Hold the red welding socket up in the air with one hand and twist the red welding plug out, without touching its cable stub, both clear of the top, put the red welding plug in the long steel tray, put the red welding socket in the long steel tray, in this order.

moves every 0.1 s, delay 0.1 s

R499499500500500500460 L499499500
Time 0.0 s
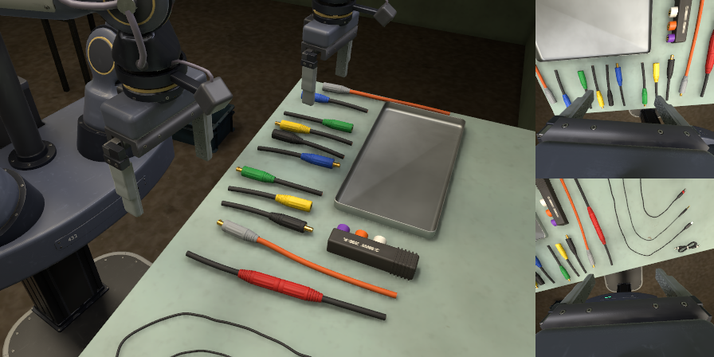C541 R469589356500600500444500417110e390523354 L524604436500600500443500418110e460524477

R504504501499499499460
R512512501498498497460
R523521502497496494500
R532529502496494492460
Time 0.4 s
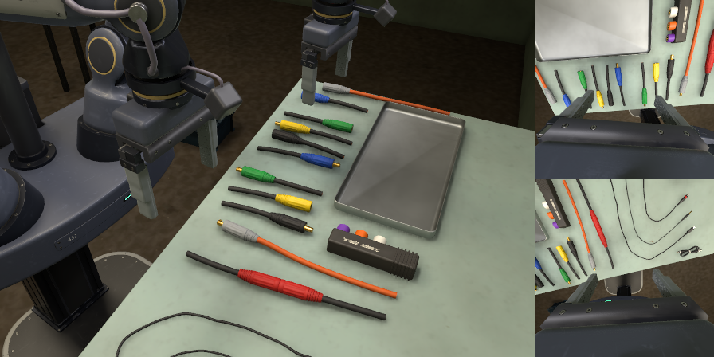C541 R474594356504600497446500416085e394524355 L524604436500600500443500418110e460524477

R537533504496493491460
R538534504495493490472
R539536504495493490500
R537536503495494490500
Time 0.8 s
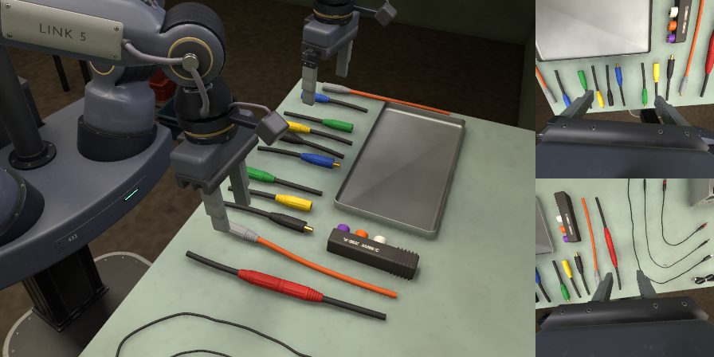C541 R491609358518598492455501411042e405528356 L524604436500600500443500418110e460524477

R536537503496494491500
R534539503496494491500
R530542502496495492500
R524543502497496493500
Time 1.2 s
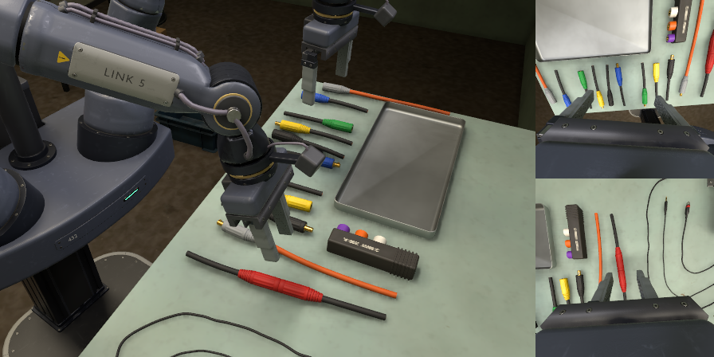C541 R505626359529595488462500407042e418535358 L524604436500600500443500418110e460524477

R518539502498496495500
R511531501498497496500
R506518501
R501507501
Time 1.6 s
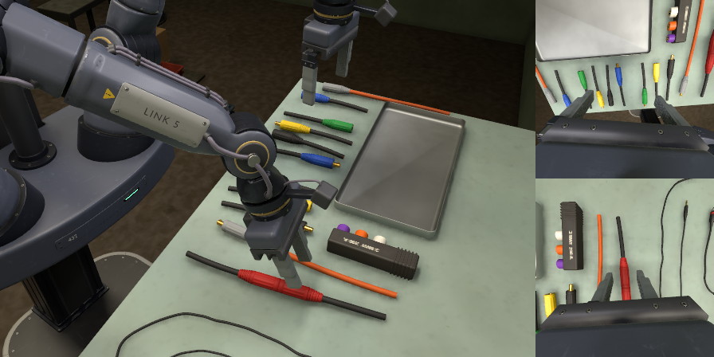C541 R511639360535593487466500406042e426541360 L524604436500600500443500418110e459524477

hold
hold
hold
R499500500
R499501500
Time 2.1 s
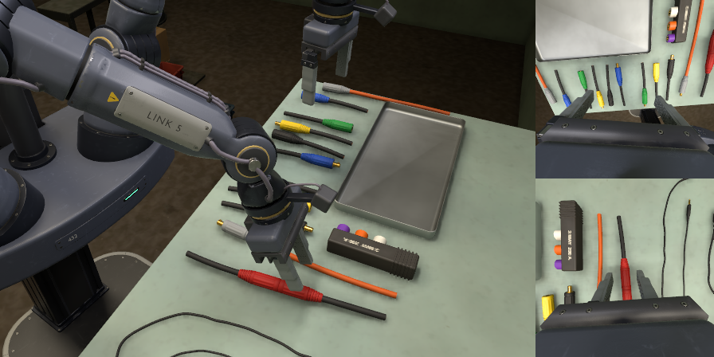C541 R511640360535593487466500406042e426541360 L524604436500600500443500418110e460524477

R499506500499500500500
R499512499498500501500
R499520500497500501500
R500523499496500501500
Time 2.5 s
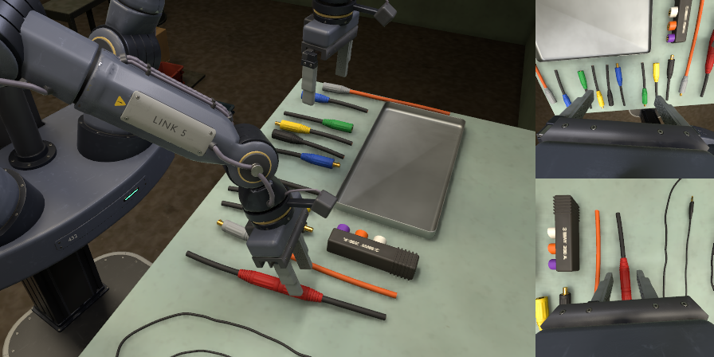C541 R511645360534593485466497406042e429543362 L524604436500600500443500418110e460524477

R499521499496500501500
R499514500497500501500
R498507500
hold
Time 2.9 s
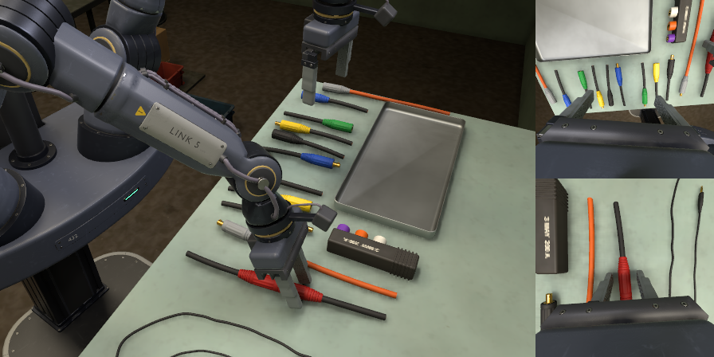C541 R511652360532593481466492406042e433547365 L524604436500600500443500418110e460524477

R499500499500500499460
R499500499500500500460
R499500499500500500460
R499500500500500500460
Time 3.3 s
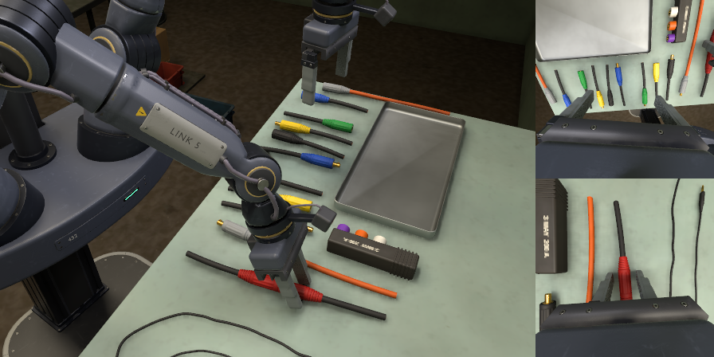C541 R511652360533593481467493406026e433547365 L524604436500600500443500418110e460524477

hold
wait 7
R498499500
R498498500
hold
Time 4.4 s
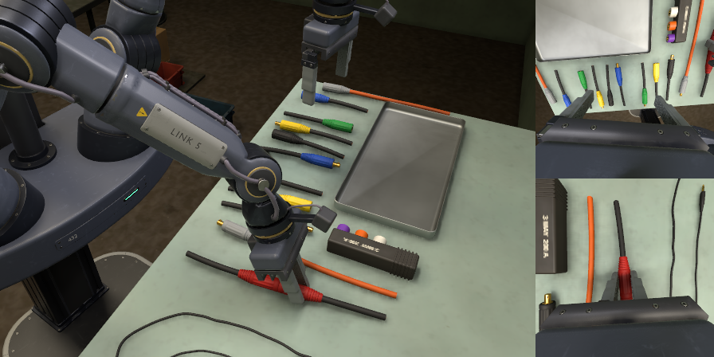C541 R511652360533593481467493406020e432546365 L524604436500600500443500418110e460524477

hold
hold
Re501500505
Re502498515
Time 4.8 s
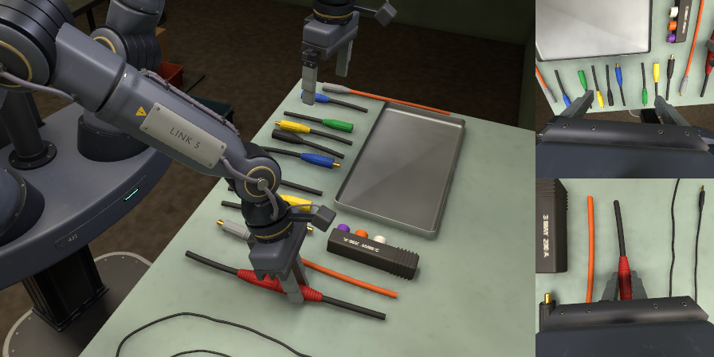C541 R511652359533593481466493406020e432546366 L524604436500600500443500418110e459524477

Re502498522
R498499500e503499524
Re503500523
Re503501522
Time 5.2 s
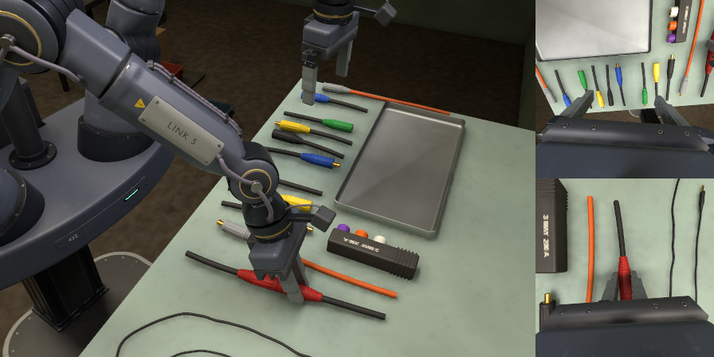C541 R511652359533593481467493406020e433545376 L524604436500600500443500418110e459524477

Re503502522
Re502503522
Re502504521 L498499500500500500460
R499492500 L497497497499500499460
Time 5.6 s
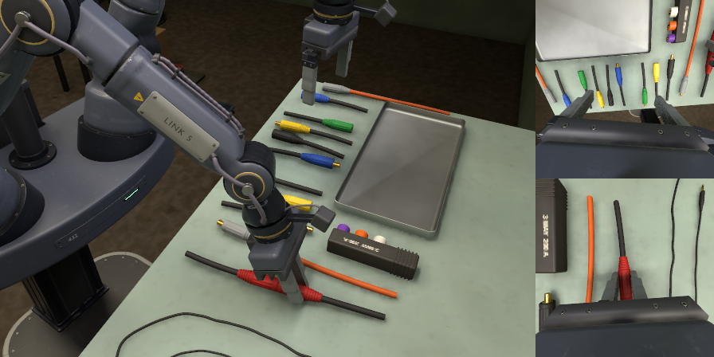C541 R511652359533593481467493406020e434546385 L524604436500600500443500418110e459524477

R500482499 L494493494498500499460
R499469499501501499500 L492491491498500499500
R499459501503501498500 L492491490498500498500
R498457503508501496500e478478487 L491490489498500498460
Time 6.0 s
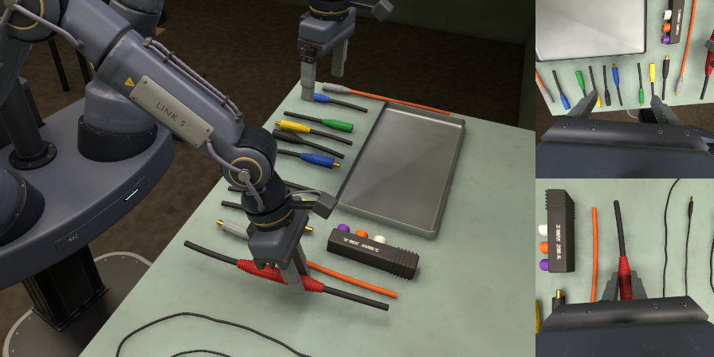C541 R511640360534592482466495406020e429541384 L521601433502600497443499418082e457524478

R497464505513500493500 L491489489497499498460
R497472506516500491500 L490488487496499498500
R497477506518501491500 L489487486496500498500
R497479506518501491500 L488486485497500498500
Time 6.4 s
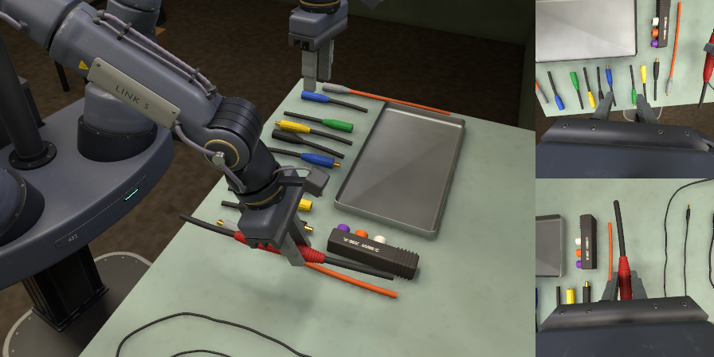C541 R510628362544590502466519408020e419533372 L518597428505600492444496417042e454523479

R497481506518501490500 L488486485497499498500
R497481506518501490500 L488486485496500497500
R496481506518500491500 L489486486496500497500
R496480506518500491500 L488485486496499498500
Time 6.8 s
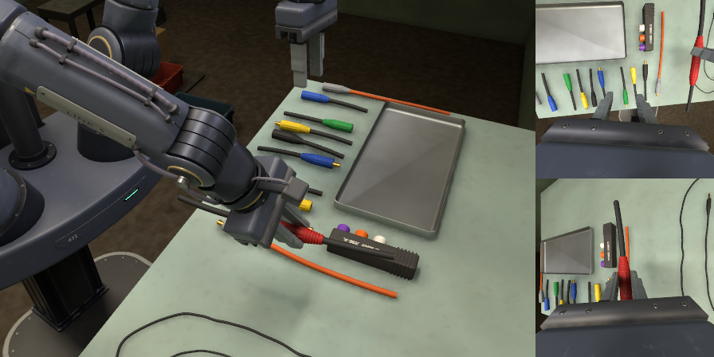C541 R510620365556579524469547417020e410531355 L513591422509599487444494417042e451522481

R497481506518501491500 L488486485496499498500
R497480505518501491500 L488486485496500498500
R497480505517500491500 L489486486496500498500
R496480505517500490500 L489486485496500498500
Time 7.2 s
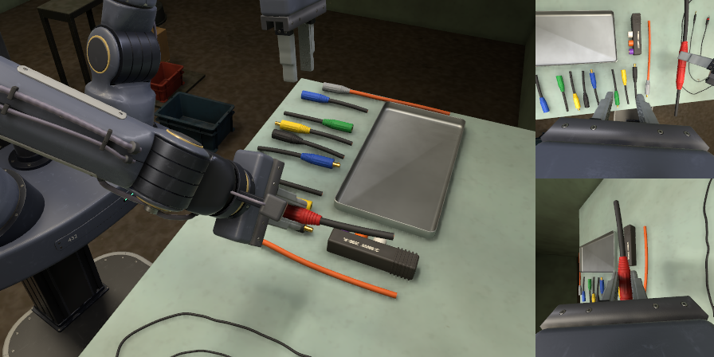C541 R509612367566563542476570433020e403534341 L509585415512598482445491417042e448522483

R496480505518501490500 L488486485496500497500
R496479505518501491500 L488486485496499497500
R496479505518501491500 L488486485496499497500
R496479505518501490500 L489486486496500498500
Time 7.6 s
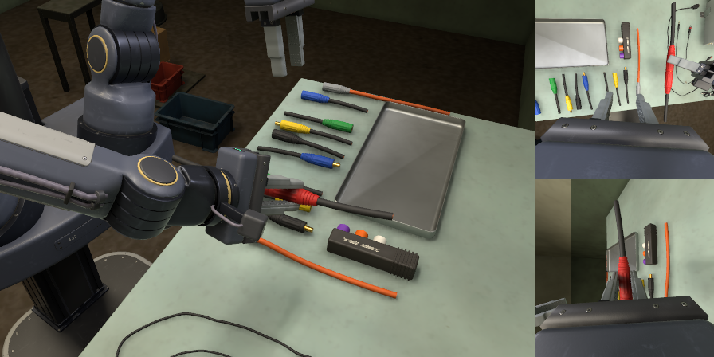C541 R507603369573541554485587453020e397541327 L504579409516596476445489417042e446521484

R496479504518500490500 L489486486496500498500
R496478504518500490500 L489485485496499498500
R496478504517501491500 L489486486496499497500
R495479504517501491500 L489486486496500497500
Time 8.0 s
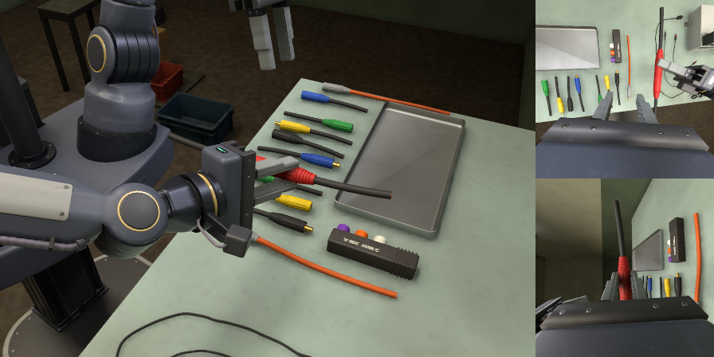C541 R506595370578516560498597478020e392552315 L500574402519594471445486417042e445521484

R495479503518500490500e496532478 L488486486496500498500
R495479502518500490500 L488485485496500498500
R495479502517501491500 L489486486496500498500
R495479503518501491500 L489486486496499498500
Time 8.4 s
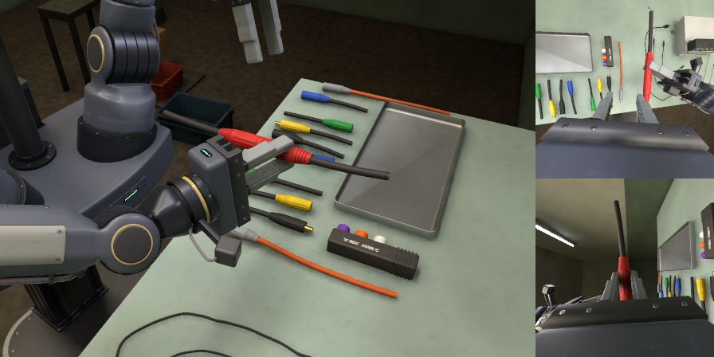C541 R504586371579490560511599503020e390565306 L496568396522591466445483418042e445521484

R495479503518501490500 L489486487496499497500
R495478502518501490500 L489486486496500497500
R494479501517501491500 L489486486496500498500
R494479501517501491500 L489487487497500498500
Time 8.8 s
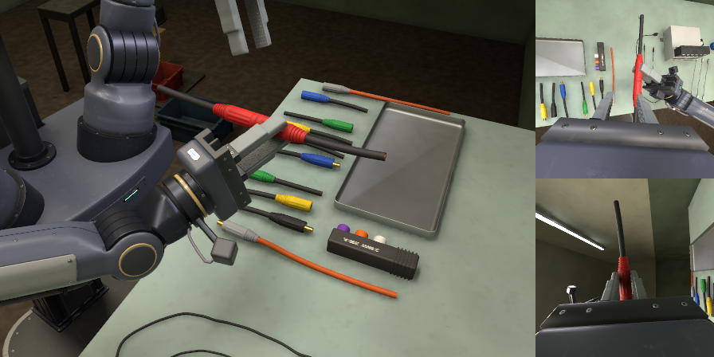C541 R502577372577464553524593528020e392579302 L492562390526588461445481419042e446521484

R494479501518501490500 L489487488497500498500
R494480502518501490500 L491488489497499498500
R494480501518500490500 L492490490497499498500
R495481501516500491500 L493491492497500498500
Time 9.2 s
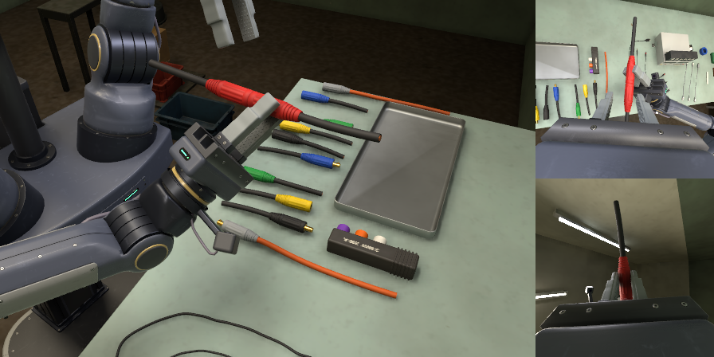C541 R500569372571442540536578551020e398591301 L488557384529586458445479419042e446521482

R495483500514501492500 L493491492497500499500
R496489501510501495500 L494493494498500499500
hold
R498498501
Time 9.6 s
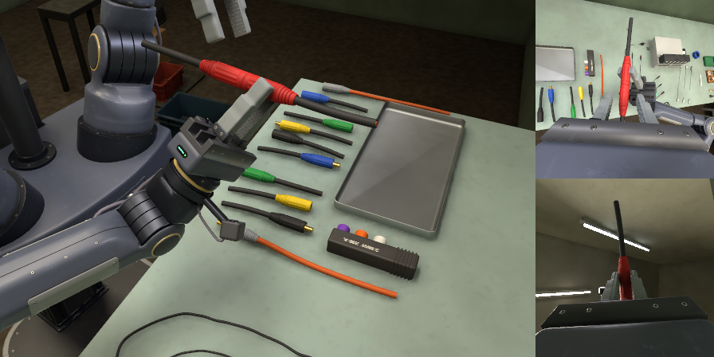C541 R499564371566431530542567561020e402597302 L486555382530584456445478420042e447521481

hold
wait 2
R500499501 L499499501
R500499502 L499499502
hold
